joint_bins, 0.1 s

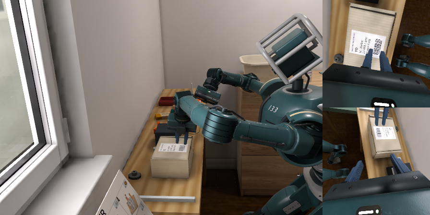R joints 75 75 -53 129 -72 64 -44, 392 -175 967, 32 64 -70, 91 -2 40, 80. L joints 112 28 -100 99 -70 66 -24, 461 10 923, 12 -35 -93, -99 3 -14, 21. Torso joints 246. Base. Camera 324 1243 1484, 16 -93 -32, -99 -14 -7

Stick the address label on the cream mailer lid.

128 128 128 128 128 128 128 185 132 140 131 135 132 134 125 131 128 128 128 128
